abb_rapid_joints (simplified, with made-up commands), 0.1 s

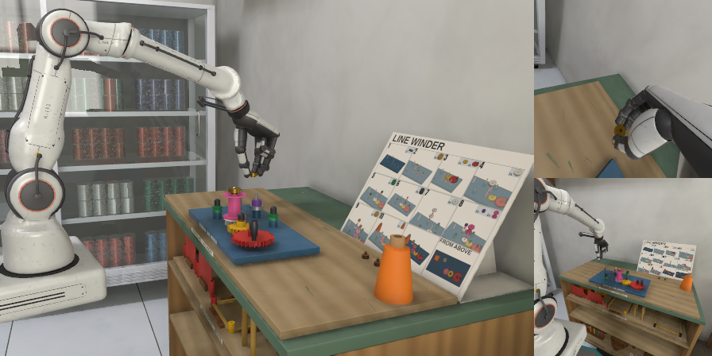R joints 3 7 103 7 41 -39, 665 30 125, 0 0 -100, 97 25 0, 22, tips 22 46 176, 34 89 178, 8 89 177, -14 61 79, -31 59 72. Torso joints 290. Base. Camera -91 -1173 389, 55 81 -20, 83 -56 2
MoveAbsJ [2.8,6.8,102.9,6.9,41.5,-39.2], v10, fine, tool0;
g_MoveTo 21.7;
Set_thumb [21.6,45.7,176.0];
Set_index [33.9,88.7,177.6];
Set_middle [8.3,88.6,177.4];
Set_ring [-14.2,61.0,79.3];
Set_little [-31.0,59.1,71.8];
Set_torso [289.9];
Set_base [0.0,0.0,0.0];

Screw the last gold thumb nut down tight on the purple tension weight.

MoveAbsJ [9.9,4.9,103.5,14.2,49.2,-59.1], v300, fine, tool0;
g_MoveTo 6.9;
Set_thumb [22.0,53.5,174.1];
Set_index [33.2,85.5,176.6];
Set_middle [8.2,83.7,175.7];
Set_ring [-14.4,61.4,79.0];
Set_little [-30.3,58.8,72.3];
Set_base [-0.1,0.1,0.0];
